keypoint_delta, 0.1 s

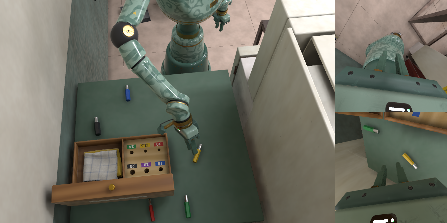R 69 1091 460, 27 86 -43, -44 50 74, 26. L 282 1385 1377, 0 100 1, 63 0 -78, 24. Base. Camera 2086, -2 87 50, 100 2 0

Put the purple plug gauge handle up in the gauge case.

R497498503508493492492508515 L500500500 B500500500
